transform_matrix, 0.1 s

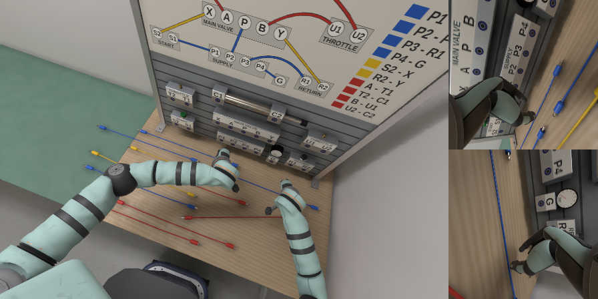R 605 -336 37, 8 -47 -88, 95 30 -7, 13, tips 13 21 105, 13 57 105, 5 37 63. L 620 -26 86, 12 42 -90, -99 9 -9, 13, tips 13 -22 104, 13 -57 105, 5 -36 62. Base. Camera 257 -95 809, 50 6 -86, 31 -94 11
right matrix: -0.297 0.951 0.084 0.605 0.830 0.300 -0.470 -0.336 -0.472 -0.070 -0.879 0.037; gripper: 0.013; thumb: 0.013 0.021 0.105; index: 0.013 0.057 0.105; middle: 0.005 0.037 0.063
left matrix: -0.045 -0.991 0.123 0.620 -0.904 0.093 0.417 -0.026 -0.425 -0.092 -0.900 0.086; gripper: 0.013; thumb: 0.013 -0.022 0.104; index: 0.013 -0.057 0.105; middle: 0.005 -0.036 0.062
base: 0.000 0.000 0.000

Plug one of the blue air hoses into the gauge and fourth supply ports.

right matrix: -0.153 0.987 0.045 0.606 0.841 0.154 -0.518 -0.383 -0.519 -0.042 -0.854 0.045; thumb: 0.012 0.021 0.105; middle: 0.005 0.037 0.062
left matrix: -0.009 -0.991 0.135 0.616 -0.877 0.073 0.475 -0.030 -0.480 -0.114 -0.870 0.074; gripper: 0.012
